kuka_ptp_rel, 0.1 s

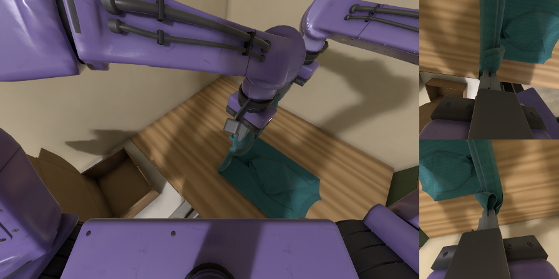R joints 146 42 45 97 -21 -102 -67, 502 -238 285, 2 2 -100, 70 71 3, 3. L joints 156 -4 61 96 2 -84 45, 342 -87 281, 2 3 -100, -72 -69 -3, 4. Torso joints 707. Base. Head 0 58. Camera 119 0 608, 53 0 -85, 0 -100 0

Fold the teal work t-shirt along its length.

R: PTP_REL {A1 -0.71, A2 -1.01, A3 0.48, A4 -0.85, A5 0.31, A6 0.04, A7 -0.64}
R: GRIP(0.0)
L: PTP_REL {A1 0.18, A2 0.52, A3 -0.39, A4 0.57, A5 -0.07, A6 0.29, A7 0.13}
L: GRIP(0.0)
SET_base({forward 0.0, left 0.0, turn_left -0.69})
